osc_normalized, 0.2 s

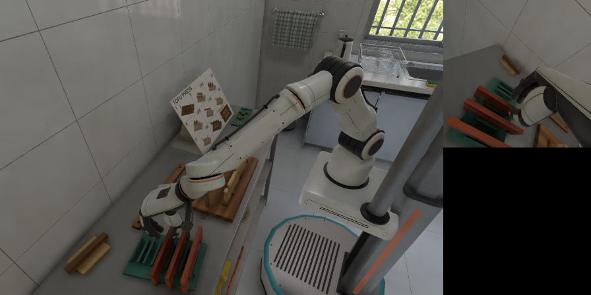R 489 591 110, 0 -1 -100, 95 32 0, 23, tips 21 44 177, 33 89 178, 9 88 178, -14 57 94, -30 56 84. Base. Camera 114 884 799, 40 -67 -63, -86 -51 0

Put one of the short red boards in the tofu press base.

[0.004, 0.003, -0.102, 0.000, 0.000, 0.000, 0.66, 0.000, 0.000, 0.000, 0.000, 0.000, 0.000, 0.000, 0.000, 0.000, 0.000, 0.000, 0.000, 0.000, 0.000, 0.000, 0.000, 0.000, 0.000]
